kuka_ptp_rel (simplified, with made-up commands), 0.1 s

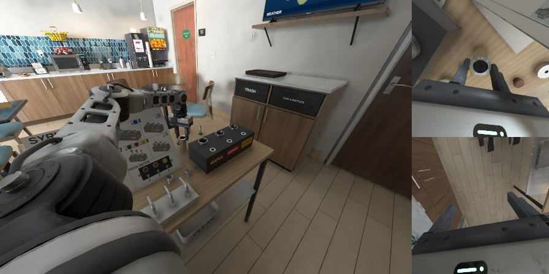R joints -6 137 42 99 -36 105 -142, 311 -256 445, 0 0 -100, 0 100 0, 110. L joints 105 73 -120 59 102 -79 11, 417 600 93, -1 0 -100, -46 89 0, 44. Torso joints 384. Base. Head 48 32. Camera 100 67 479, 57 63 -54, 74 -67 0

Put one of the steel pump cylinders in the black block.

L: PTP_REL {A1 3.71, A2 0.08, A3 -0.92, A4 1.13, A5 -0.62, A6 -2.58, A7 2.45}
L: GRIP(32.5)
